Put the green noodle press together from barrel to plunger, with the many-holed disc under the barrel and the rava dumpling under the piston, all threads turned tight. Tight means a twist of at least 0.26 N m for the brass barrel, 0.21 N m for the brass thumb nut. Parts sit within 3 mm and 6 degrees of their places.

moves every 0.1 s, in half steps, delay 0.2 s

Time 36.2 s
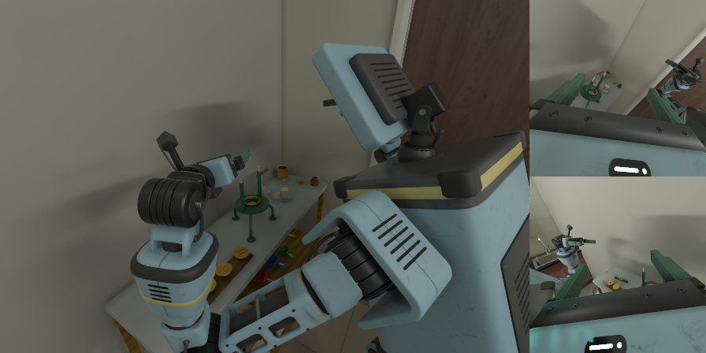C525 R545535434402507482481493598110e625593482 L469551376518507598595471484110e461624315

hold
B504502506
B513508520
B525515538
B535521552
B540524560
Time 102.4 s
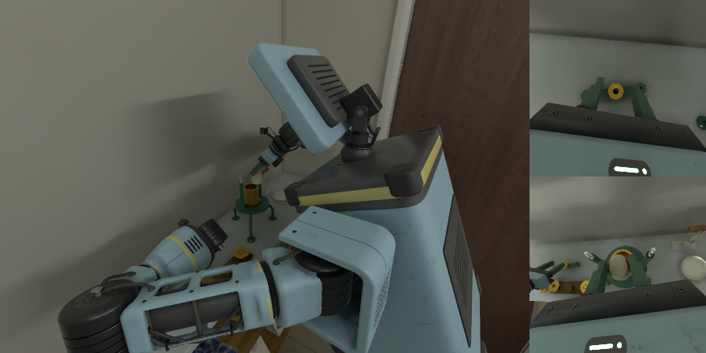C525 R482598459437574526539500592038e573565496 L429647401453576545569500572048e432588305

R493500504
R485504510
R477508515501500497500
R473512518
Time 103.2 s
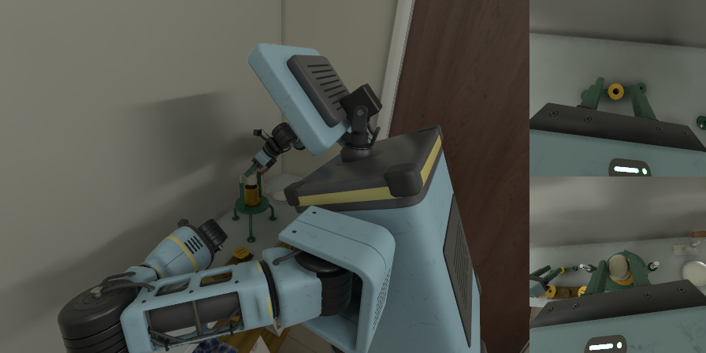C525 R477602462438574526539500592038e571567496 L429647401453576545569500572048e432588305

R500522500
R500528500
R500532500
R501532502
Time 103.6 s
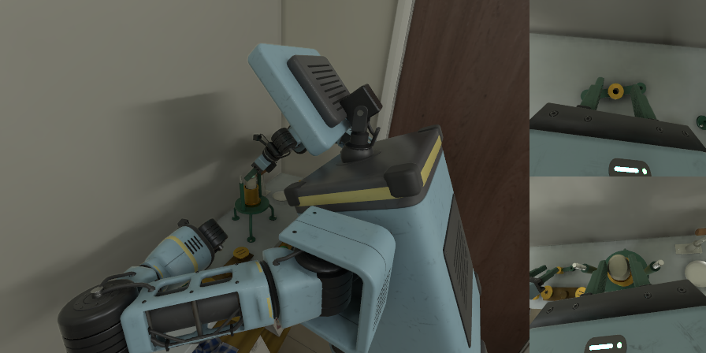C525 R476607462438574526539500592038e571569496 L429647401453576545569500572048e432588305

R501528502
R500522500
R500510500
hold
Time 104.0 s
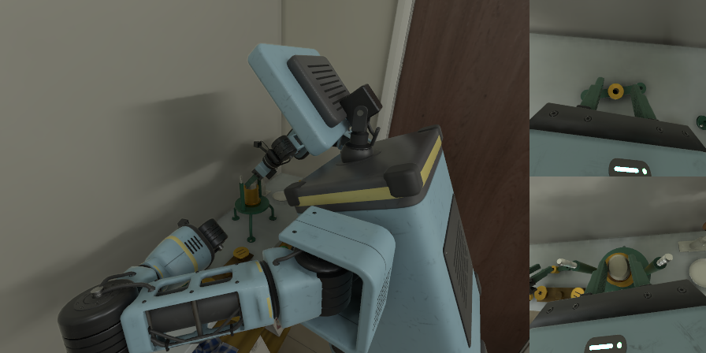C525 R476613463438574526539500592038e570573497 L429647401453576545569500572048e432588305

hold
R500500500500500500516
hold
hold
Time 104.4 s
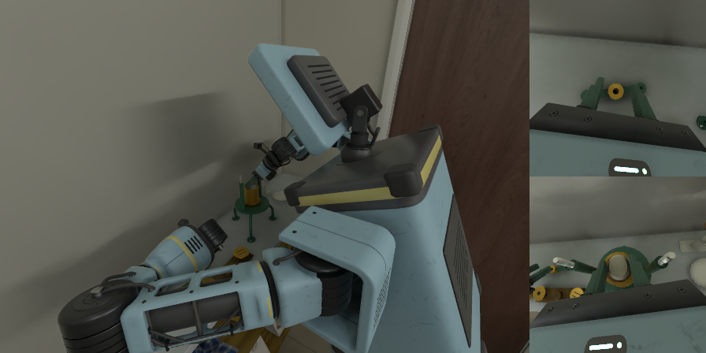C525 R477614462438574526539500592038e570573497 L429647401453576545569500572048e432588305

hold
hold
hold
R508498494
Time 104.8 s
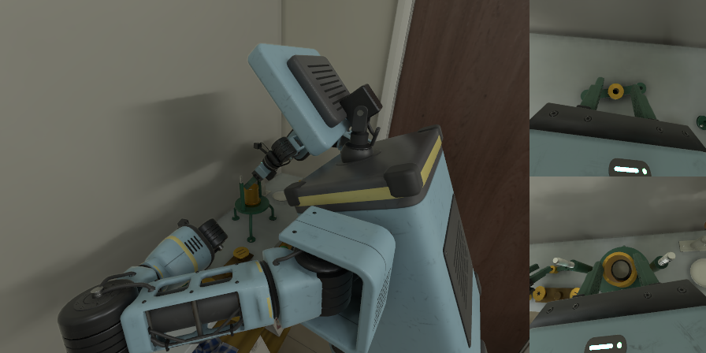C525 R476614462438574526539500592054e570573497 L429647401453576545569500572048e432588305

R518492488
R532482479
R546476472e517478501
R558474469500502500500e522472500
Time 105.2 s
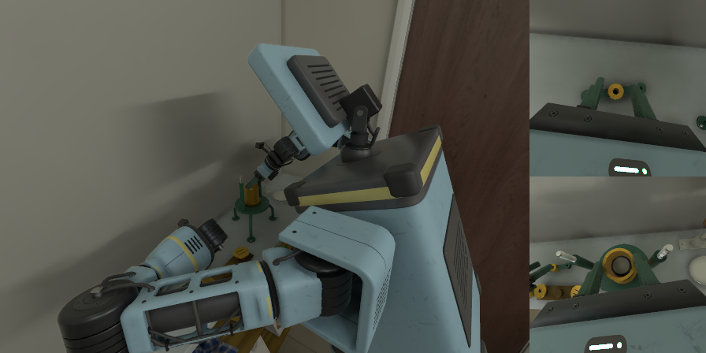C525 R480612460438574526539500592054e572572497 L429647401453576545569500572048e432588305

R566476476500504500490
R566486509499510498500
R565500548499516498500
R560514580499522498500
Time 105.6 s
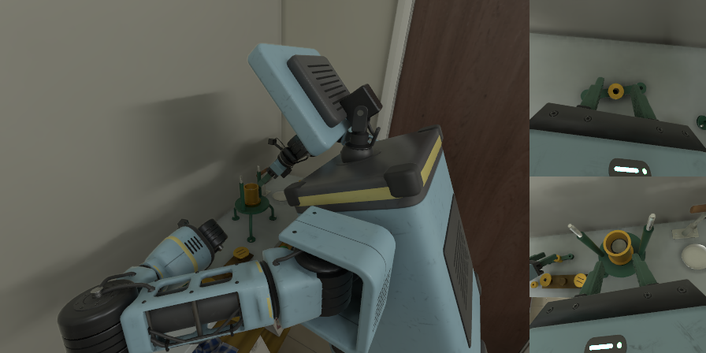C525 R492607456438574528541500591044e576568497 L429648401453576545569500572048e432588305

R557522597499526498500e589522508
R557526601501526497500e590520503
R560528599501526497500e593522499
R567530595499526498500e593526492
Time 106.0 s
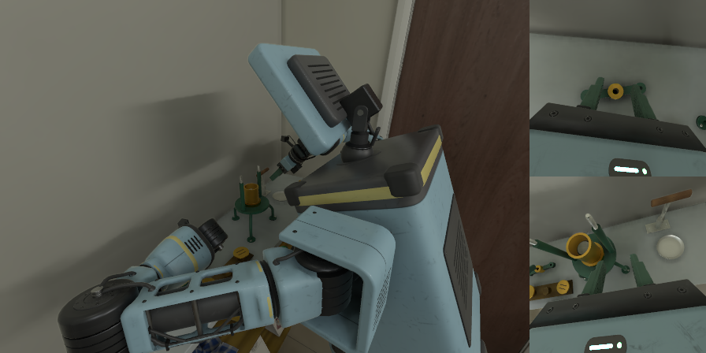C525 R506611476446575538557500582044e598572500 L429647401453576545569500572048e432588305

R574528590500526500500e595522485
R581530586503526501500
R583534582502526499500
R579530584500526500500
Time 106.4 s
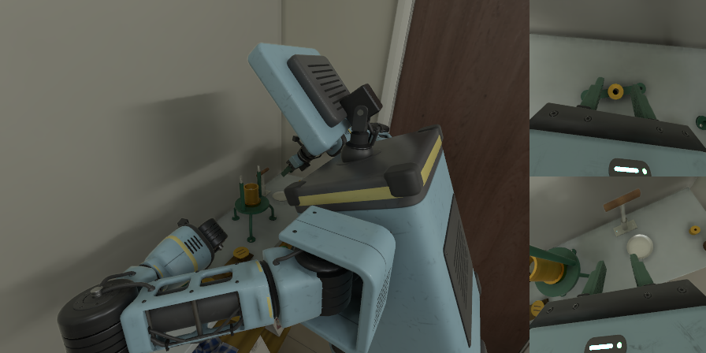C525 R522617495454575548572499569044e618578497 L429647401453576545569500572048e432588305

R574528587501526502500
R572528591503526501500
R569528594503526501500
R569528594503526501500
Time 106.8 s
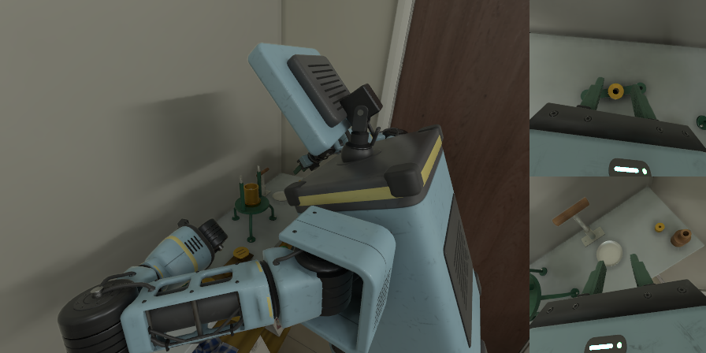C525 R538624514464574556584499555044e634582491 L429647401453576545569500572048e432588305

R569526594503526501500
R569526594504526502500
R567526590504526502500
R562530584504524502500
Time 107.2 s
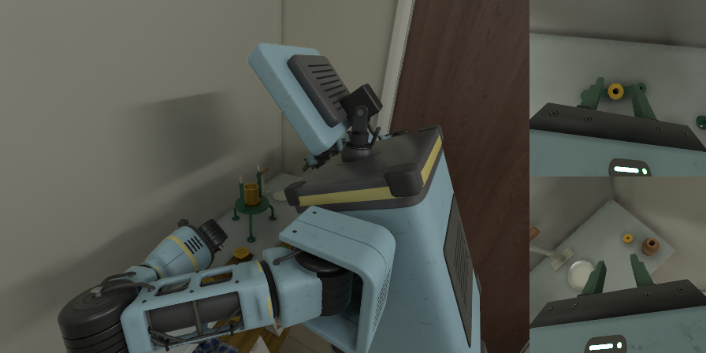C525 R552630535475573564593499538044e642583486 L429647401453576545569500572048e432588305

R552534576504520502500
R535542561501514502500
R517546544500508500500
R505538526
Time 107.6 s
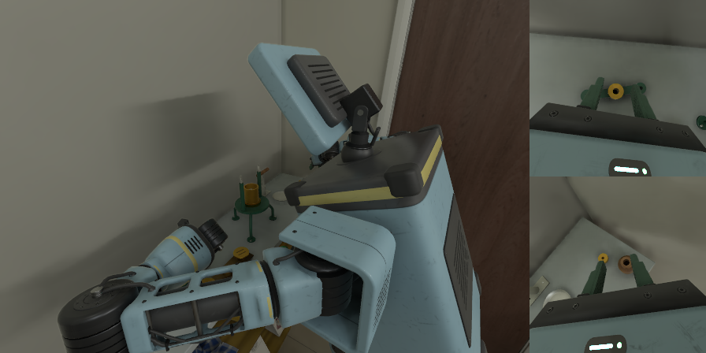C525 R563637551483572568597500524044e643584485 L429647401453576545569500572048e432588305

R499526513
R498512504
hold
R500500500
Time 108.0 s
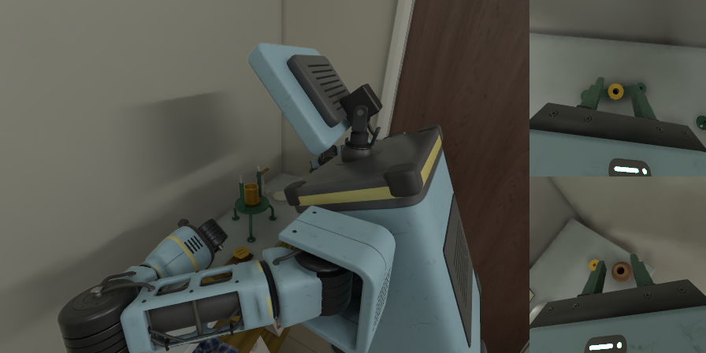C525 R564643555485572568597500522044e640585487 L429647401453576545569500572048e432588305

hold
hold
R500506500
R499514498
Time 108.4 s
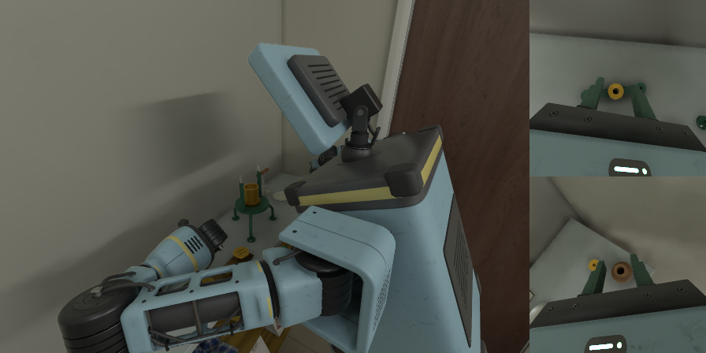C525 R564643555485571568597500522044e640585487 L429647401453576545569500572048e432588305

R499524498
R499530498
R499532498
R499528498
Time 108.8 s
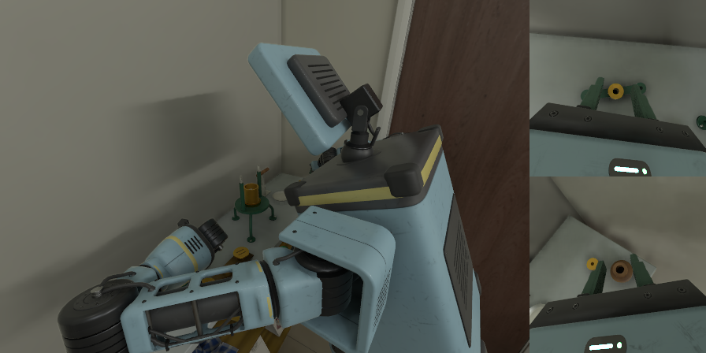C525 R564648554485571568597500522044e640585488 L429647401453576545569500572048e432588305

R500522500
R502518499
hold
hold
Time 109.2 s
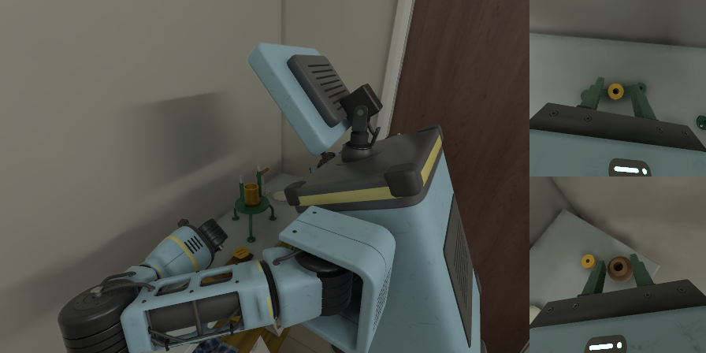C525 R563653554484572568597500522044e638586488 L429647401453576545569500572048e432588305

hold
R500500500501502502495
hold
R500502500500500500495
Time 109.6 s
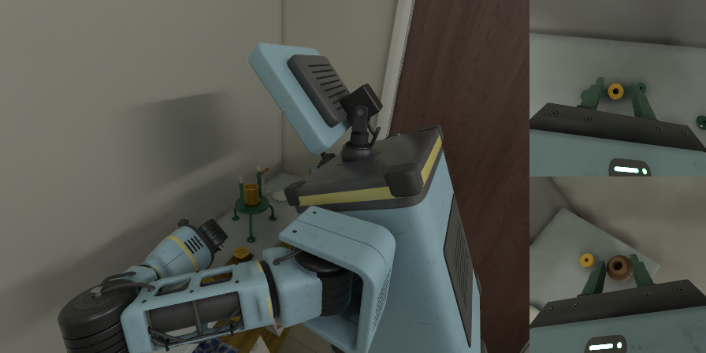C525 R564653554484571569598500522040e638586488 L429647401453576545569500572048e432588305

hold
R500500500500500500495
hold
R500500500500500500495
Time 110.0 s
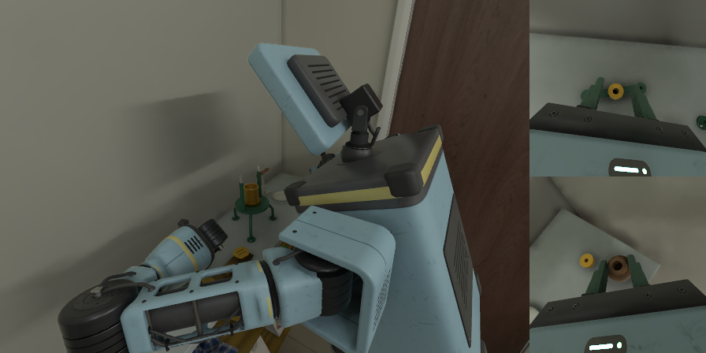C525 R564653554484571569598500522030e638586488 L429647401453576545569500572048e432588305

hold
hold
hold
R500500500500500500495
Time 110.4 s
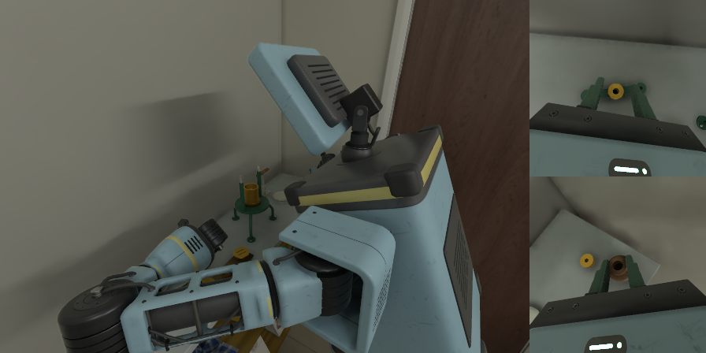C525 R564653554484571569598500522028e638586488 L429647401453576545569500572048e432588305

hold
hold
R500490500
R499476498
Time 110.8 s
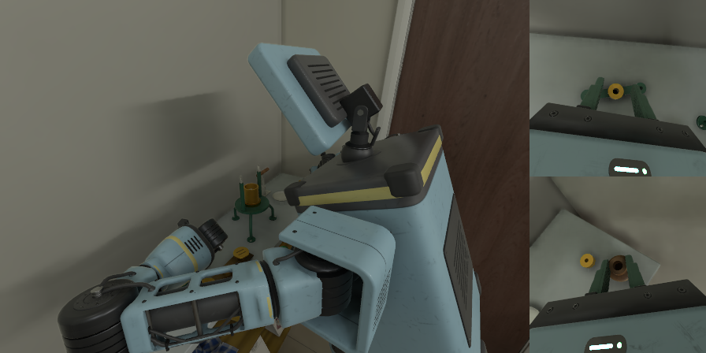C525 R564653554484571569598500522027e638586488 L429647401453576545569500572048e432588305

R492456488500496500500
R481444474500492500500
R461442449500486500500
R445450424500480500500
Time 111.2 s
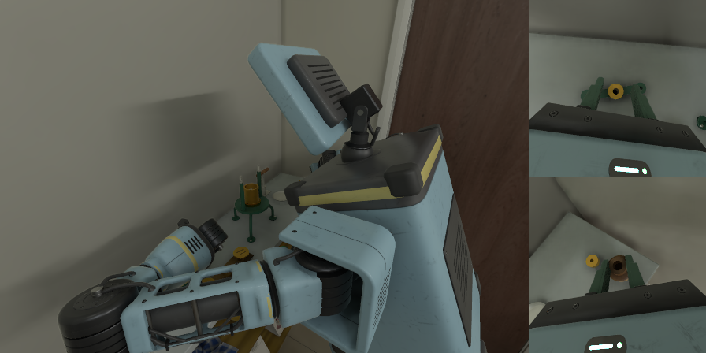C525 R562645551482571568597500525027e640585487 L429647401453576545569500572048e432588305

R434454411500476500500
R432456408500474500500
R431458406500472500500
R431458406500472500500
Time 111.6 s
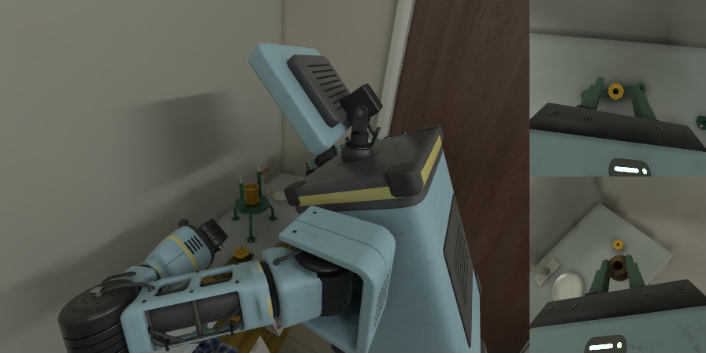C525 R549635533472571564592500540027e640584487 L429647401453576545569500572048e432588305

R430458405499474498500
R431456406500474500500e454492525
R428456409500472500500
R424454414500472500500
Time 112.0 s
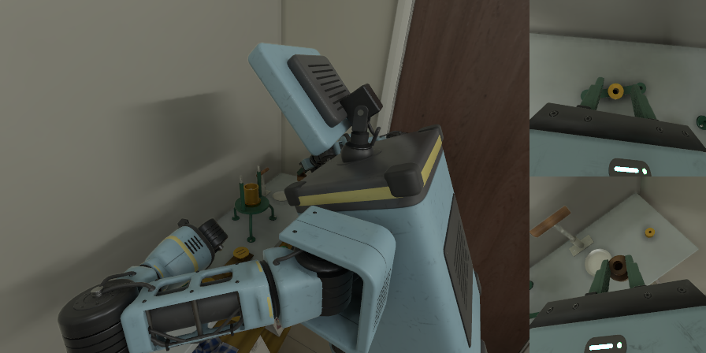C525 R534626513460571558582500558027e633584491 L429647401453576545569500572048e432588305

R419456417500474500500
R417454418500474500500
R421454416498474501500e410480523
R426454413498474501500e411472518
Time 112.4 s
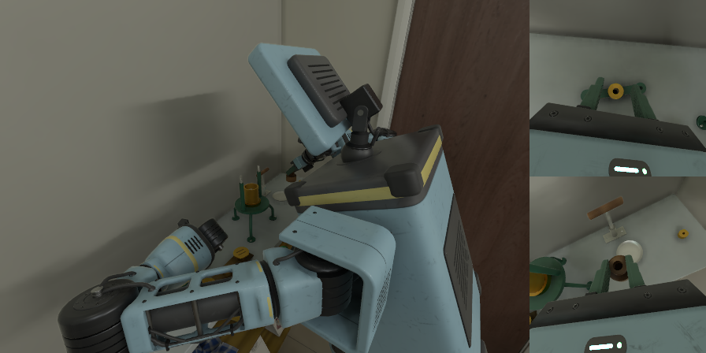C525 R520617497450571550570500571027e622582496 L429647401453576545569500572048e432588305

R433454405500474500500e404470511
R438456399500474500500e406472507
R446460397500474500500e409470500
R452462398500476500500e410470495
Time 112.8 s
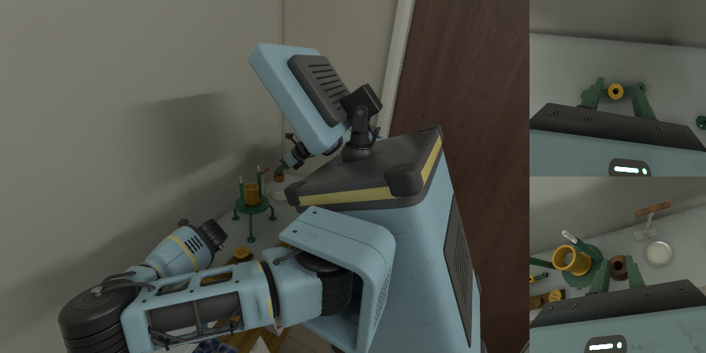C525 R503606475441571538554500584027e597575500 L429647401453576545569500572048e432588305

R450466413500478500500e416470488
R444476434498480501500
R441492472498486501500
R442500507
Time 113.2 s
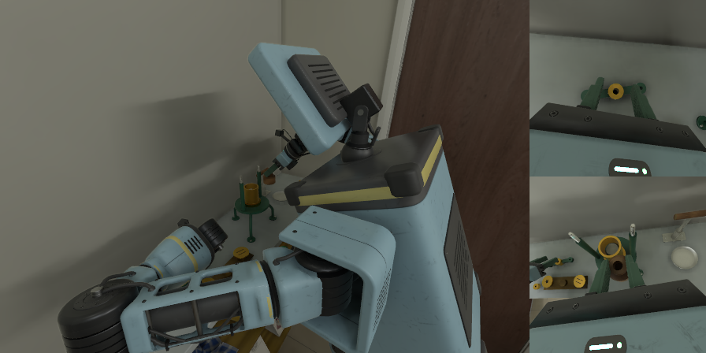C525 R492599456436571527539500592027e579569498 L429648401453576545569500572048e432588305

R457506521500498500500
R473506518
R488502508
R497500502
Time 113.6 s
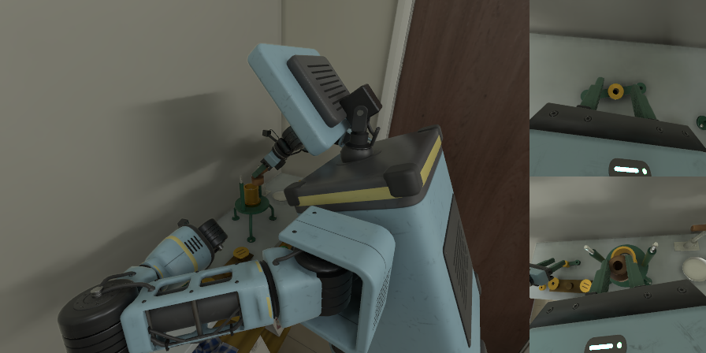C525 R483600458435572525536500593027e573571497 L429647401453576545569500572048e432588305

hold
hold
R493502504
R485506510
